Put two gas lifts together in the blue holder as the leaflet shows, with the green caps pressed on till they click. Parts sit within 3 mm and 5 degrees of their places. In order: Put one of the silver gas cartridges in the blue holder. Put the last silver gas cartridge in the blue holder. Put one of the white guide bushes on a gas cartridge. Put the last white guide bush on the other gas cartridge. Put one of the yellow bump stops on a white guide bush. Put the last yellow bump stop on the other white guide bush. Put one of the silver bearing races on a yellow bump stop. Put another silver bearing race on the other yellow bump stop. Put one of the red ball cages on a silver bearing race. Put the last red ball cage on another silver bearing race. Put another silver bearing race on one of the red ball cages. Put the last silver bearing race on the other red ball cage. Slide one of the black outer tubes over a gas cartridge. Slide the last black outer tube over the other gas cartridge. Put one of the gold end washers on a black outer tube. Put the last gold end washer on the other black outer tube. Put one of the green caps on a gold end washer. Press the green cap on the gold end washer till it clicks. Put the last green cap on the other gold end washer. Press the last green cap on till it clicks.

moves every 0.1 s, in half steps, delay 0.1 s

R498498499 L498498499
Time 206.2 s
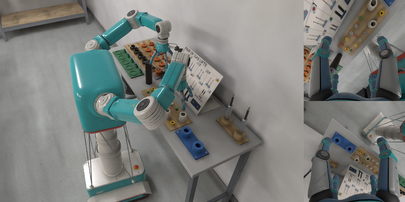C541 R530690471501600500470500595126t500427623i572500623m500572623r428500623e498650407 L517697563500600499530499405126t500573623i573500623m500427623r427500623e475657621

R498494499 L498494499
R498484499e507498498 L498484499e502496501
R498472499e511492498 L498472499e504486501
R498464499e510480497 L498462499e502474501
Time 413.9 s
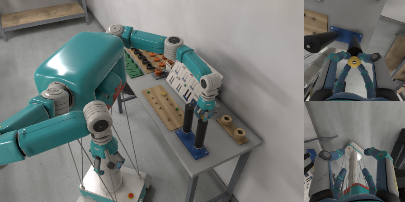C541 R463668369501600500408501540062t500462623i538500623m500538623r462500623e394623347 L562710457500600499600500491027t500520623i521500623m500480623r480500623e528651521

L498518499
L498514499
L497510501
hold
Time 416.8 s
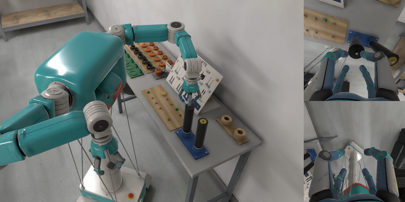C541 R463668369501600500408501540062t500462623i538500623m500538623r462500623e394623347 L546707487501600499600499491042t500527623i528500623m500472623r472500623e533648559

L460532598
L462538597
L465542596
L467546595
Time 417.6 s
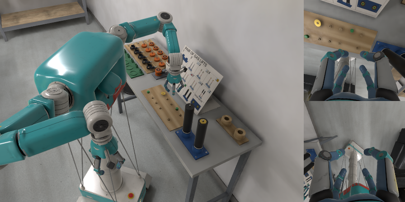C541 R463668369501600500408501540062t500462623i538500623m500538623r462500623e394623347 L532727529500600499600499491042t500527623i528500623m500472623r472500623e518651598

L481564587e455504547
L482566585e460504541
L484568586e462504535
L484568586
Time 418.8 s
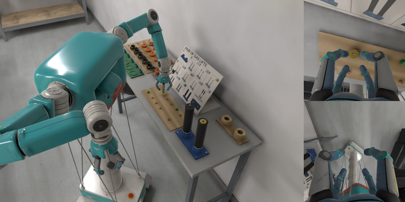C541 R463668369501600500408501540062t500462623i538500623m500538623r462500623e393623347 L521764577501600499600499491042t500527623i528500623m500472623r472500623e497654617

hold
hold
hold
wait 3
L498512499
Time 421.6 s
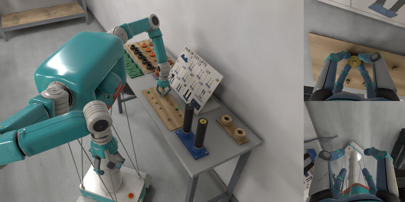C541 R463668369501600500408501540062t500462623i538500623m500538623r462500623e393623347 L521773577501600499600499492027t500521623i521500623m500480623r480500623e499661615

L498480499m500503499
L501462496
L502446488
L508432467
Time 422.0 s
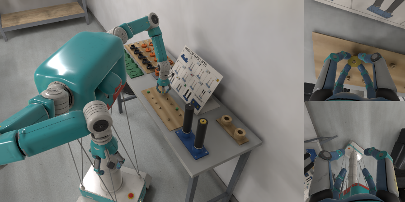C541 R463668369501600500408501540062t500462623i538500623m500538623r462500623e393623347 L521769577501600499600499492027t500520623i521500623m500480623r480500623e498658616

L514426445e514468492
L520428428
L521434420
L518440417
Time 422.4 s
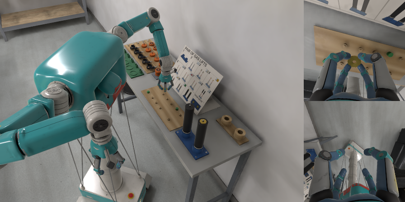C541 R463668369501600500408501540062t500462623i538500623m500538623r462500623e393623347 L524754566501600499600499491027t500520623i521500623m500480623r480500623e500651615

L518440417
L518440415
L518442415
L518442415
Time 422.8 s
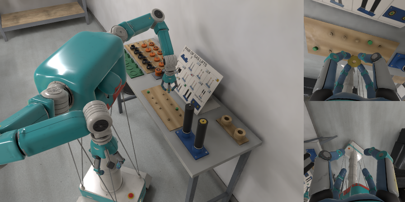C541 R463668369501600500408501540062t500462623i538500623m500538623r462500623e393623347 L528741548501600499600499491027t500520623i521500623m500480623r480500623e508652608

L518440415e549496443
L516440416e547488443
L516440416
L518440415
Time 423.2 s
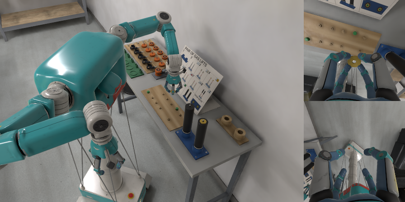C541 R463668369501600500408501540062t500462623i538500623m500538623r462500623e393623347 L532729529500600499600500491027t500520623i521500623m500480623r480500623e518651597

L520442416
L522444417
L525446415
L530452413
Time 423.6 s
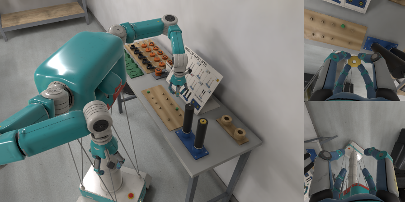C541 R463668369501600500408501540062t500462623i538500623m500538623r462500623e393623347 L537716511500600499600500491027t500520623i521500623m500480623r480500623e527649582

L534460412
L536474419
L536486430
L529496451
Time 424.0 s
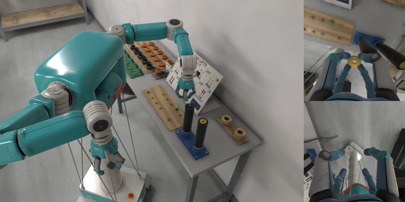C541 R463668369501600500408501540062t500462623i538500623m500538623r462500623e393623347 L544708492500600499600500491027t500520623i521500623m500480623r480500623e532648564

L519500471
L509500486
L504498495
hold
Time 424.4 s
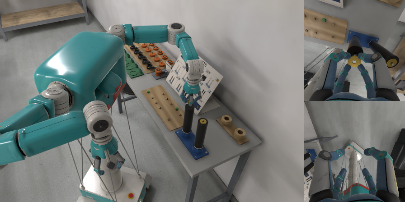C541 R463668369501600500408501540062t500462623i538500623m500538623r462500623e393623347 L549708484500600499600500491027t500520623i521500623m500480623r480500623e533649555

hold
hold
hold
hold
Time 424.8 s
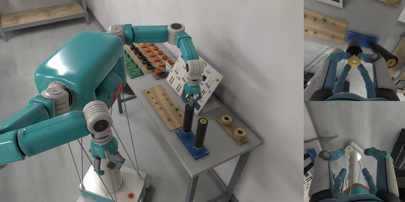C541 R463668369501600500408501540062t500462623i538500623m500538623r462500623e393623347 L549708484500600499600500491027t500520623i521500623m500480623r480500623e533649555

L500510500
L500520500
L499522502
L499518502
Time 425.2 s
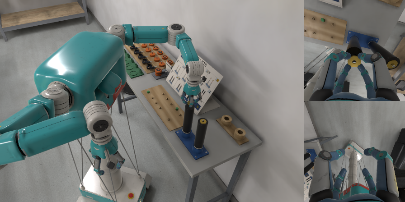C541 R463668369501600500408501540062t500462623i538500623m500538623r462500623e393623347 L549711484500600499600500491027t500520623i521500623m500480623r480500623e533650555

L497512501
L498508499
L498504499
hold
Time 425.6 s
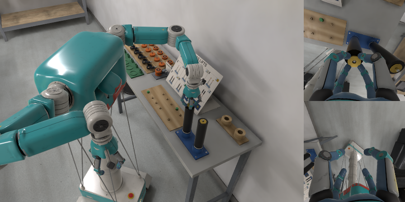C541 R463668369501600500408501540062t500462623i538500623m500538623r462500623e393623347 L550714484500600499600500491027t500520623i521500623m500480623r480500623e533652555

hold
hold
hold
L499498502t500499500i499500500m500502499r501500500
